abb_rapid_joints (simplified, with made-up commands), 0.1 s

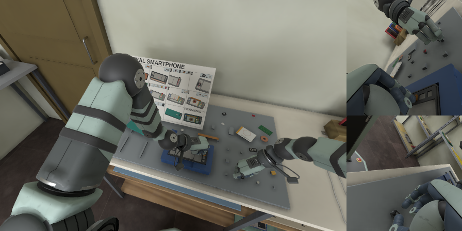R joints 109 28 35 91 17 -45 -134, 439 -137 26, 0 1 -100, -49 87 0, 6, tips 15 26 90, 15 53 91, 6 37 62, -9 34 55. L joints 118 4 4 115 -43 25 -65, 467 30 57, 18 -25 -95, -56 77 -31, 0, tips 17 -37 67, 15 -38 104, 5 -36 62, -8 -33 56. Torso joints 762. Base. Head 22 48. Camera 122 30 644, 62 25 -74, 37 -93 0
T_ROB_R: MoveAbsJ [108.7,28.4,35.3,91.1,17.2,-45.2,-134.2], v10, fine, tool0;
T_ROB_R: g_MoveTo 5.7;
T_ROB_R: Set_thumb [14.9,26.4,90.2];
T_ROB_R: Set_index [15.0,53.0,91.4];
T_ROB_R: Set_middle [5.7,36.5,62.0];
T_ROB_R: Set_ring [-8.5,33.6,55.2];
T_ROB_L: MoveAbsJ [118.4,3.9,4.4,114.7,-42.6,25.2,-65.2], v10, fine, tool0;
T_ROB_L: g_MoveTo 0.0;
T_ROB_L: Set_thumb [17.5,-36.9,67.4];
T_ROB_L: Set_index [14.8,-38.1,103.8];
T_ROB_L: Set_middle [4.9,-36.3,62.4];
T_ROB_L: Set_ring [-8.2,-33.4,56.1];
Set_torso [762.1];
Set_base [0.0,0.0,0.0];
Set_head [21.8,47.8];

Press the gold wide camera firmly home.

T_ROB_R: MoveAbsJ [108.6,28.2,35.4,90.5,17.2,-45.7,-134.1], v30, fine, tool0;
T_ROB_R: Set_thumb [14.9,26.7,90.2];
T_ROB_R: Set_index [15.0,53.1,91.3];
T_ROB_R: Set_middle [5.7,36.5,62.1];
T_ROB_R: Set_ring [-8.5,33.5,55.1];
T_ROB_L: MoveAbsJ [116.6,3.2,4.4,113.3,-41.1,25.1,-64.7], v150, fine, tool0;
T_ROB_L: g_MoveTo 0.1;
T_ROB_L: Set_thumb [17.6,-37.3,67.6];
T_ROB_L: Set_index [13.8,-42.1,104.8];
T_ROB_L: Set_middle [4.9,-36.1,62.5];
T_ROB_L: Set_ring [-8.2,-33.2,56.3];
Set_torso [760.8];
